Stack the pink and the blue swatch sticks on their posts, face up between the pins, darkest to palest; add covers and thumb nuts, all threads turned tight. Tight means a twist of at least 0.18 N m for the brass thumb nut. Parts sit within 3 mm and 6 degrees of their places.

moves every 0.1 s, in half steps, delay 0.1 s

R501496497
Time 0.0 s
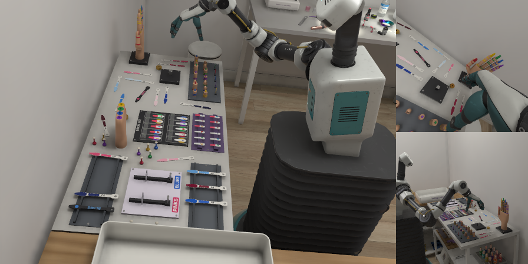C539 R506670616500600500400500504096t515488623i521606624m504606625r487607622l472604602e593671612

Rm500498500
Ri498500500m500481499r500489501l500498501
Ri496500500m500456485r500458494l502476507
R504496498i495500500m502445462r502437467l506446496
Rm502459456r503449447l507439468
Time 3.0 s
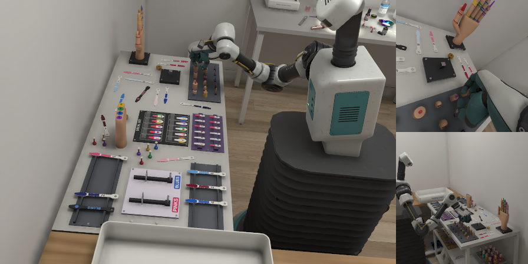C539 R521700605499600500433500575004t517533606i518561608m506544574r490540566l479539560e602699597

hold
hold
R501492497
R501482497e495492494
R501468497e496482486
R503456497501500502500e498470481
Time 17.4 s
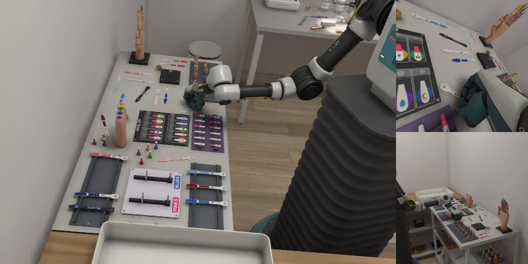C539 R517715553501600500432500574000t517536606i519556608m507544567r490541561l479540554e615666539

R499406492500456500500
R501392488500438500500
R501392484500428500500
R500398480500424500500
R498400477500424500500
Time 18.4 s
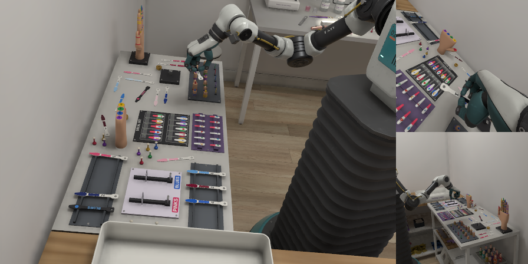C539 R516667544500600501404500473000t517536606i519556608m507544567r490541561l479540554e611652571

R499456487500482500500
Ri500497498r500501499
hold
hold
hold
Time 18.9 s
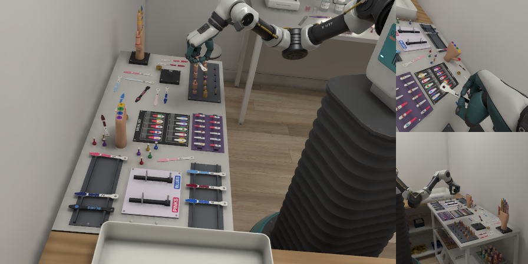C539 R516660542500600501408500461000t517536606i519556608m507544567r490541560l479540554e606647574

B500498506
B501493516
B502488529
B503483540
B504479551
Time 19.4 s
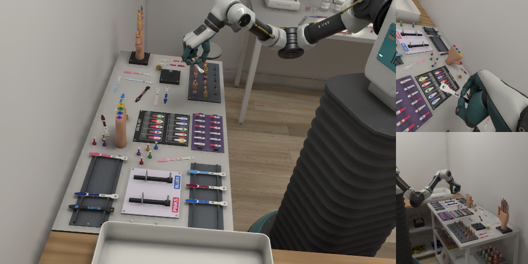C539 R512659537500600500410500456000t517536606i519556608m507544567r490541560l479540554e601647574

B505475560
B505472567
B506470574
B507469577
B507467580
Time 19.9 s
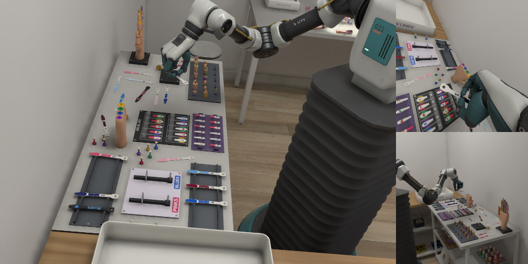C539 R496660513500600500423500436000t517536606i519556608m507544567r490541560l479540554e576647570

B507467581
B507468579
B507469576
B506471570
B505474564
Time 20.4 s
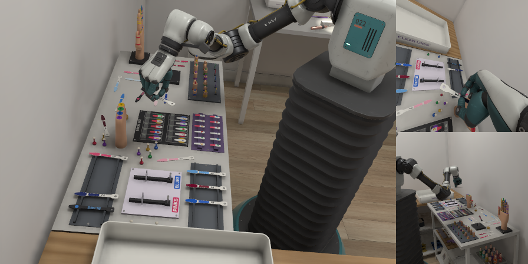C539 R486660479500600500444500417000t517536606i519556608m507544567r490541560l479540554e546647557

B504477556
B503481545
B502486534
B501491523
R504496500 B501496511
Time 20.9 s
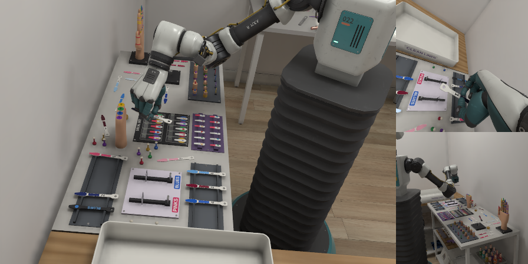C539 R484660458500600500459500409000t517536606i519556608m507544567r490541560l479540554e529647544

hold
hold
hold
hold
hold
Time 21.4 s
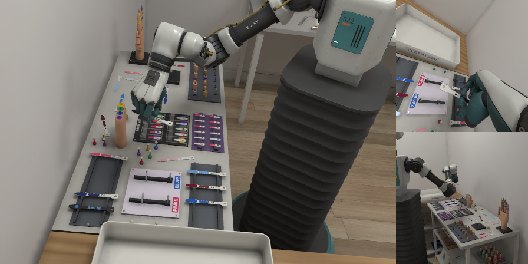C539 R485660457499600500460500408000t517536606i519556608m507544567r490541560l479540554e528647542

R502502499
R504514498e497514503
R504528500e494528507
R504542500e491540509
R502548499500500500500e493542508
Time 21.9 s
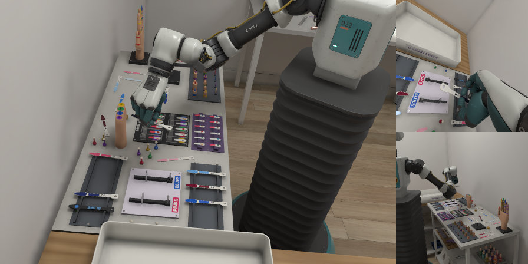C539 R485665457500600500460500408000t517536606i519556608m507544567r490541560l479540554e528650543

R500552500e495544509
R502546499e492538510
R502540499500500500500e489536509
R503538501e489536509
R503540501e488534512
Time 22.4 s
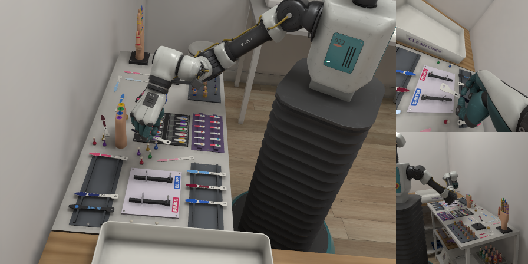C539 R485678457500600501460501408000t517536606i519556608m507544567r490541560l479540554e527661544

R503540501e488532512
R502540499e488532512
R502538499e486530513
R503538501e484530514
R504538500e485528516
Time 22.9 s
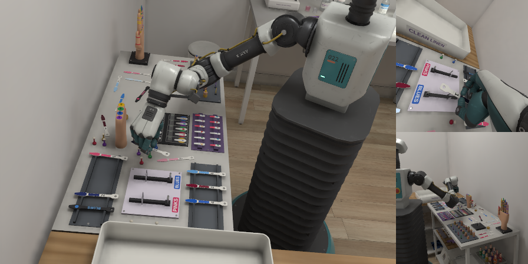C539 R485689457500600501460501408000t517536606i519556608m507544567r490541560l479540554e524670546

R503538501e483524516
R503536501e481522517
R503530501e478514519
R502518499e474502521
R504502498498500501500e481494515
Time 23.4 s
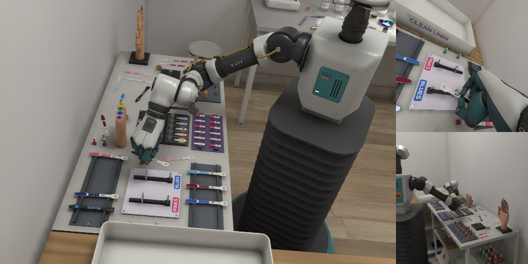C539 R485699457500600501460501408000t517536606i519556608m507544567r490541560l479540554e520677550

hold
hold
hold
hold
hold
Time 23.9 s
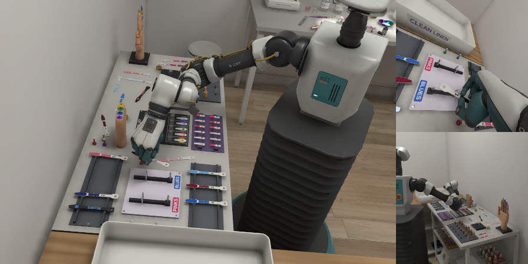C539 R485699457500600500460500408000t517536606i519556608m507544567r490541560l479540554e518676552

R507502490500484500500
R511506482500470500500
R513508475500458500500
R513508475500456500500
R511510480500466500500
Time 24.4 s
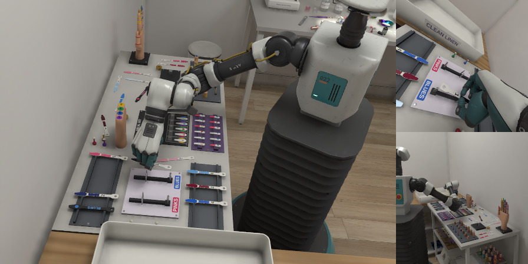C539 R486701453500600500481500402000t517536606i519556608m507544567r490541560l479540554e518679548

R508512488500478500500
R506508495
hold
R504498500500500500500
hold
hold
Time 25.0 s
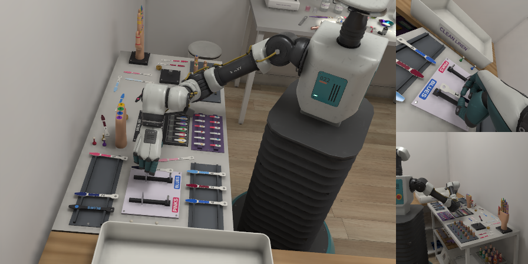C539 R488703451500600500495500400000t517536606i519556608m507544567r490541560l479540554e520683542

R503506503
R503512503500502500500
R503512503
R503508501
R503508501
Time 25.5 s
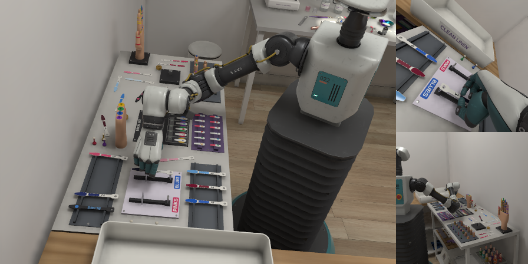C539 R488705451500600500494500400000t517536606i519556608m507544567r490541560l479540554e520684543

R503508501
hold
hold
hold
R503506501
R503514501
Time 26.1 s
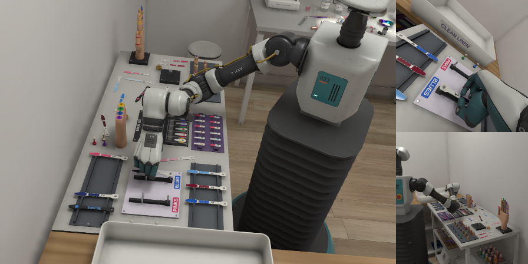C539 R488707451500600500494500400000t517536606i519556608m507544567r490541560l479540554e521684543

R502520499
R502518499t500502499i500498499
R502512499t500501500i500499500
R503504501t500499500i500501500
R503500501t500496501i500503500
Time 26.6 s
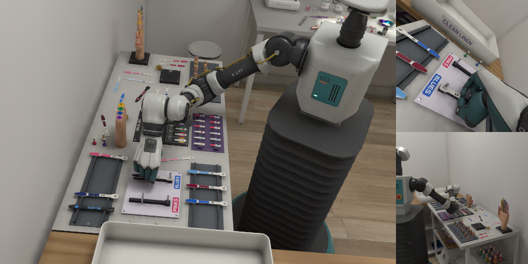C539 R488712451500600500494500400000t517536606i519556608m507544567r490541560l479540554e523687542

Rt500496500i500504500
Rt500498500i499504500m500500503r500500502l500500502
Rm500500505
Rt500501500m500500505
R503486501m500499503r500500502l500500502
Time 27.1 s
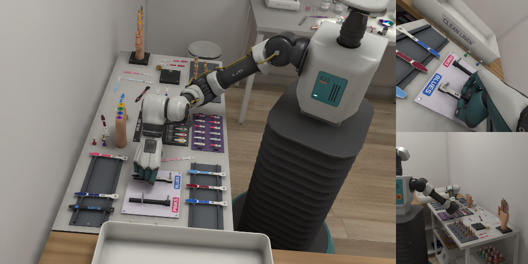C539 R488712451500600500494500400004t517533607i518560608m507543570r490541561l478540556e523687543

R502468499m499500502r500500502
R486452493500498500500m499500502r500500502l500500502
R461442478r500500502
R435452464500496500500
R414472451500496500500r500499501l500499501
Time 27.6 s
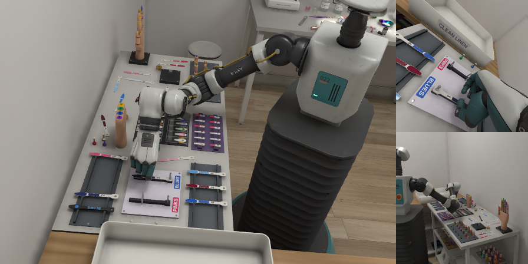C539 R484704449500600500495500400004t517533607i518561608m506543574r490541564l478540558e520684538

R406490448500496500500r500499501
R409496449499496503500l501499501
R417496452499496503500
R427496461499496503500
R438496465
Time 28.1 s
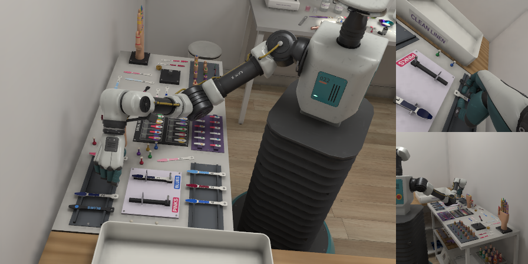C539 R461701437501600500499500400004t517533607i518561608m506543574r490540566l479539559e517678509

R451504474501498502500
R471516485501498502500
R487524495
R498516501
hold
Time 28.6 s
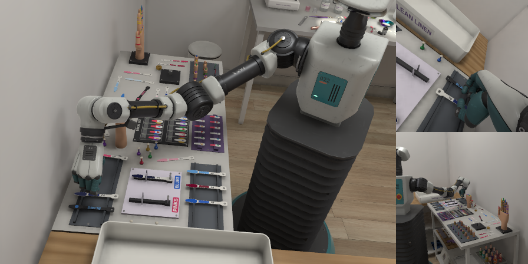C539 R450705430501600500501500400004t517533607i518561608m506543574r490540566l479539559e515666494

hold
hold
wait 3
R503508503
R504522505
R503530503
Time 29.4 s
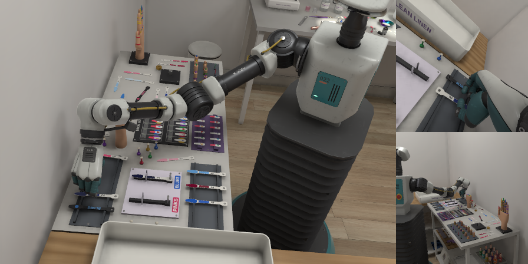C539 R450706431500600500501500400004t517533607i518561608m506543574r490540566l479539559e515666494

R503528503
R504520500499500503500
R505512502
hold
R503496501500500500500
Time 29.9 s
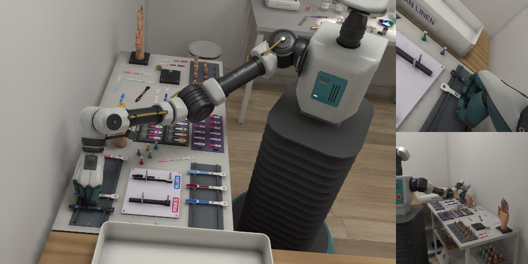C539 R450713431500600500501500400004t517533607i518561608m506543574r490540566l479539559e516668495

Rt500505500i500495500
hold
R503496503i500495500
Ri500495500
Rt500498499i500498499
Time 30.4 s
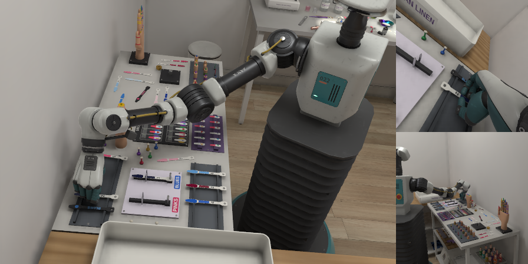C539 R450713431500600500501500400000t517537607i518557608m506543574r490540566l479539559e516668494

Rt501499498i501498498m500501498r500500498l500500498
Rm500500497r500500497
Rt500503499i500497499m500500497l500500497
Rm500500497r500500497
Rm500500497l501501498
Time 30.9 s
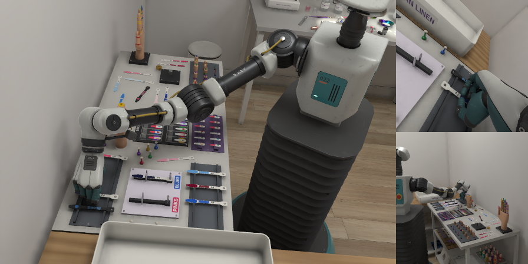C539 R450713431500600500501500400000t518536606i519555607m506543571r490540563l479539557e516668495

Rt500502499r500501498
Rm500500498r500501498l500501498
R505486502
R505466502
R513450509500502500500
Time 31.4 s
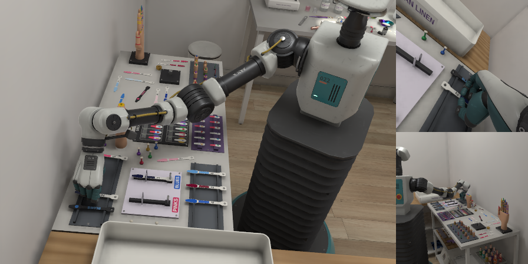C539 R450713431500600500501500400000t518536606i519555608m506543568r490541560l479540554e516668495

R528442523500504500500
R543446536500504500500
R555458548500506500500
R564478554500506500500
R571490560499506498500
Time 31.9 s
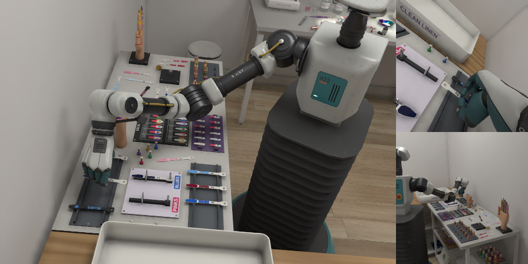C539 R457701437499600500498500400000t518536606i519555608m506543567r490541560l478540554e516676507

R571492560499506498500
R563492552
R540496530
R516496510
hold
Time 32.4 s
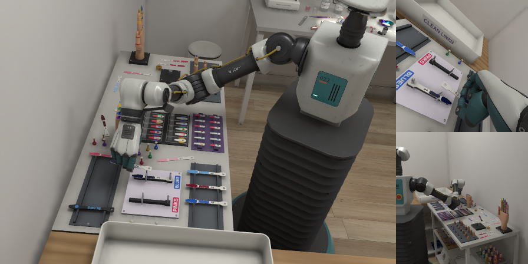C539 R472700450499600500494499400000t518536606i519555608m506543567r490541560l478540554e516680534

hold
hold
R503496501 B498505502
B493515505
B490523507
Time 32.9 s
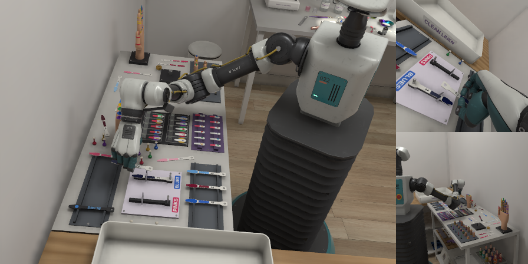C539 R473700450500600500494500400000t518536606i519555608m506543567r490541560l478540554e516680534

R511490500 B491522506
hold
hold
hold
hold
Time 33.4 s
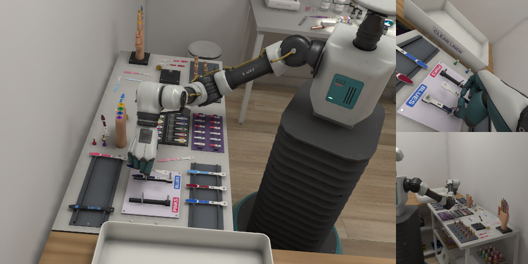C539 R484699446499600500496500400000t518536606i519555608m506543567r490541560l478540554e525680531

hold
hold
hold
hold
hold
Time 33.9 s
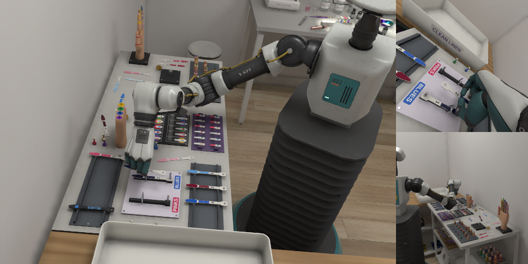C539 R483700446500600500496500400000t518536606i519555608m506543567r490541560l478540554e524680532

hold
R505496502500498500500
R520500515500492500500
R532504527500484500500
R532510527500484500500
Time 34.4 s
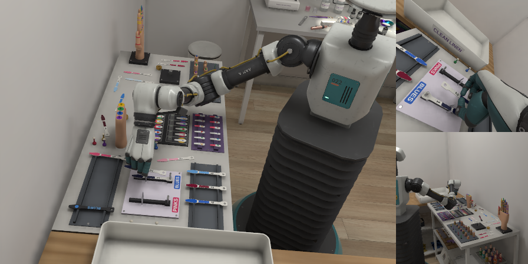C539 R484700447500600500498500400000t518536606i519555608m506543567r490541560l478540554e524679533

R523512518500488500500
R513508509
hold
hold
hold
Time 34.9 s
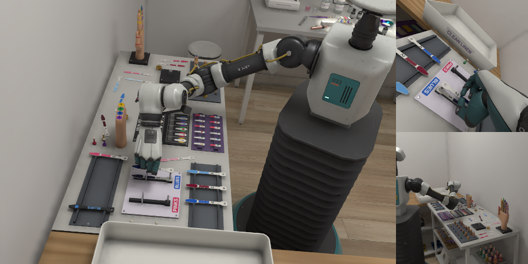C539 R488703451500600500506500400000t518536606i519555608m506543567r490541560l478540554e523676542

R502504499
R502510499
R503510501
R503506501
R503504501
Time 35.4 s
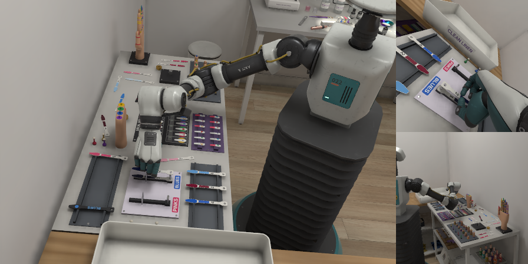C539 R488705451500600500506500400000t518536606i519555608m506543567r490541560l478540554e524677541

R503506501
hold
hold
hold
R503504501
R503514501
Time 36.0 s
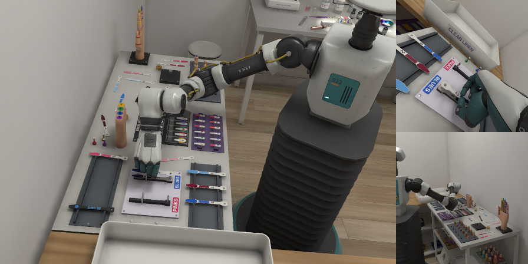C539 R488706451500600500506500400000t518536606i519555608m506543567r490541560l478540554e524678541

R502520499
R502518499t500501500
R503512501i500499500
R503506501t500499500i500501500
Rt500497500i500504500
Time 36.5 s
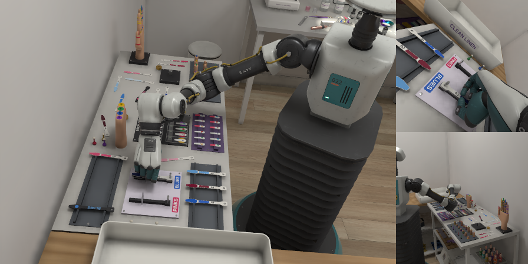C539 R488711451500600500506500400000t518536606i519555608m506543567r490541560l478540554e526680541

Rt500496501
R503496501t500498500i499505500
Rm500500503r500500502l500499502
Rm500500505l501498503
R503488501m500500505
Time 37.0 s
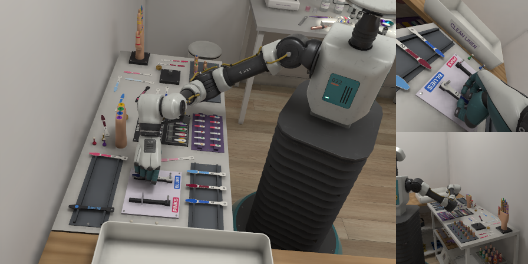C539 R488712451500600500506500400004t517533607i518560608m506543568r490541560l478540554e526681541

R503474501500498500500m500500502r500500502l501499502
R501456508500490500500m500500502r500500502l500500502
R499440522500476500500r500500502
R496444539500468500500r500500502
R493462556500468500500m500501501r500500502l500501501
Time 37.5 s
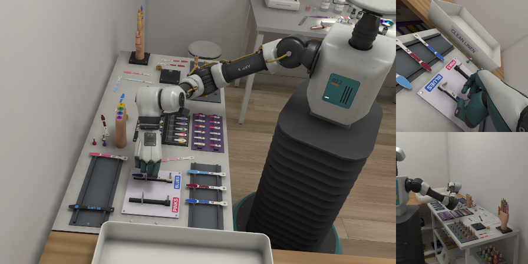C539 R488705453500600500514500401004t517533606i518561608m506543573r490541564l479538558e523675543

R495482551500476500500
R497490528
Rr500499501
hold
R503498501
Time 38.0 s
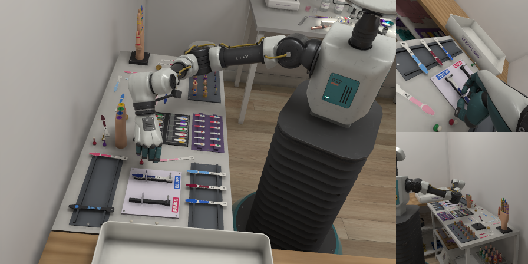C539 R486700462500600500530500405005t517533606i518561608m506544574r490541566l479539559e518661551

hold
hold
hold
B497499501
B491496504
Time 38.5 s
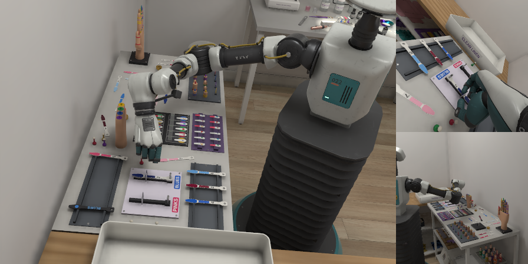C539 R486700462500600500530500405005t517533606i518561608m506544574r490540566l479539559e518661551

B483493507
B476491509
B469489511
B464486513
B459484516
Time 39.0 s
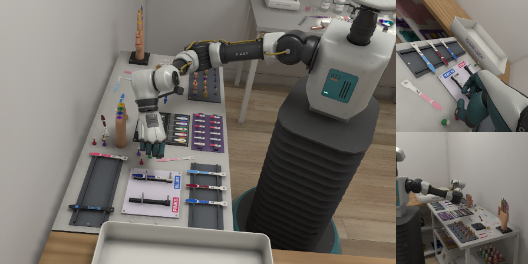C539 R489700468500600500533500406005t517533606i518561608m506544574r490540566l479539559e518660559

R503496501 B454482518
B449480519
B447479520
B444477521
B442477522
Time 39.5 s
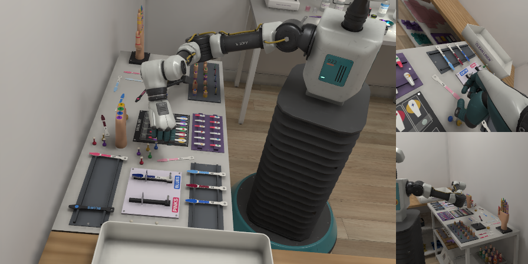C539 R496700485500600500539500408005t517533606i518561608m506544574r490540566l479539559e519661577

B441476522
B441476523
B442477523
B444478522
B446479520
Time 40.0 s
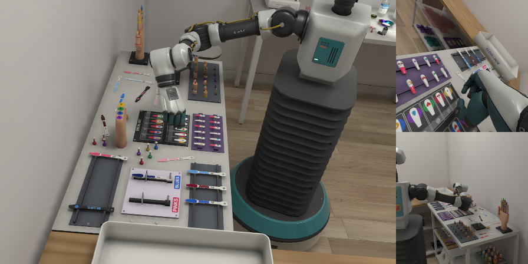C539 R502700506500600500546500411005t517533606i518561608m506544574r490540566l479539559e518661600

B449480519
B453481518
B457482517
B463485514
B469488512
